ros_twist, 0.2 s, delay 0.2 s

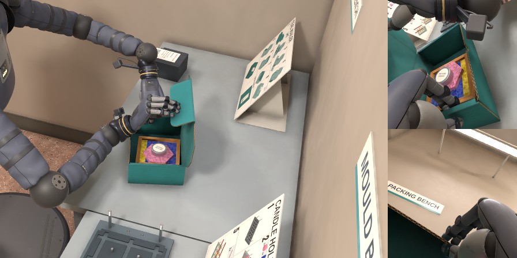R 615 -80 983, 100 -2 1, 0 1 100, 0, tips 15 39 124, 22 53 127, 4 55 126, -13 53 122, -27 50 108. L 541 63 826, 2 -13 -99, -16 98 -14, 4, tips 14 -35 124, 23 -52 126, 5 -56 125, -10 -43 56, -22 -42 50. Base. Camera 467 -1247 1838, 14 77 -62, 99 -9 11

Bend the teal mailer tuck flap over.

right_twist: {linear: {x: -0.013, y: 0.000, z: 0.009}, angular: {x: 0.00, y: 0.00, z: 0.00}}
right_gripper: {position: 0.000}
right_thumb: {thumb_x: -0.007, thumb_y: -0.112, thumb_z: 0.063}
right_index: {index_x: 0.011, index_y: 0.083, index_z: 0.042}
right_middle: {middle_x: -0.003, middle_y: 0.048, middle_z: 0.022}
right_ring: {ring_x: -0.005, ring_y: 0.027, ring_z: 0.012}
right_little: {little_x: 0.000, little_y: 0.000, little_z: 0.000}
left_twist: {linear: {x: 0.000, y: 0.000, z: 0.000}, angular: {x: 0.00, y: 0.00, z: 0.00}}
left_gripper: {position: 0.000}
left_thumb: {thumb_x: -0.030, thumb_y: 0.125, thumb_z: 0.070}
left_index: {index_x: 0.017, index_y: -0.077, index_z: 0.041}
left_middle: {middle_x: -0.001, middle_y: -0.052, middle_z: 0.030}
left_ring: {ring_x: 0.000, ring_y: 0.000, ring_z: 0.000}
left_little: {little_x: 0.000, little_y: 0.000, little_z: 0.000}
cmd_vel: {linear: {x: 0.000, y: 0.000}, angular: {z: 0.00}}
